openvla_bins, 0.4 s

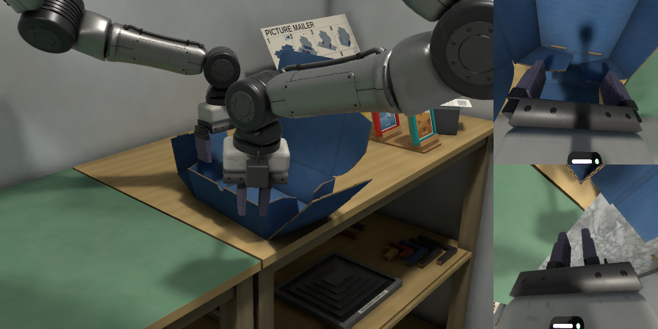R 8 60 867, -6 87 49, 100 2 8, 22. L -45 -31 1161, 3 93 36, -79 24 -56, 92. Base. Camera 488, -2 -93 -37

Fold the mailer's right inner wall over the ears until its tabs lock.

155 143 105 133 165 169 119 128 128 128 128 128 128 249 128 128 128
